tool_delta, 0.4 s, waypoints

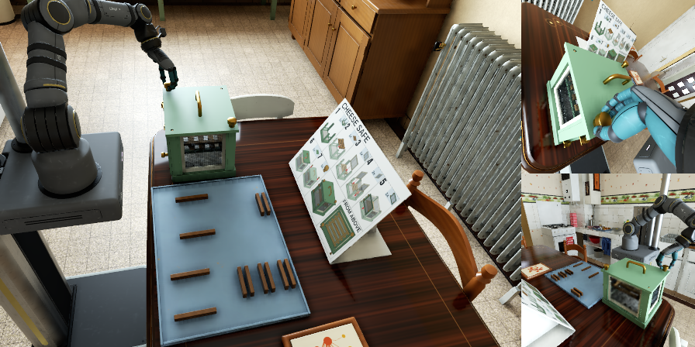R -249 663 1100, -1 100 0, 74 0 -67, 25, tips 12 20 104, 18 58 105, 3 57 105. Base. Camera 889, 6 69 72, 100 -8 0

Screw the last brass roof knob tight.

R499500499499499387505t499498500i500501500m500504500 B500500500
